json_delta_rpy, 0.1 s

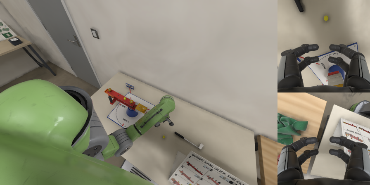R 227 -645 195, 0 0 -100, -31 95 0, 28, tips 18 -22 130, 18 22 130, -18 22 130, -18 -22 130. L 421 51 124, 0 1 -100, -90 44 0, 24, tips 19 20 130, 18 -20 130, -18 -20 131, -18 20 131. Base. Camera 96 36 851, 52 31 -79, 51 -86 0

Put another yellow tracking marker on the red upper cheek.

{"right": {"grip": 0.23}, "left": {"position": {"x": -9.9, "y": -14.0, "z": -10.9}, "rotation": {"roll": 0.0, "pitch": -0.1, "yaw": -1.6}}}
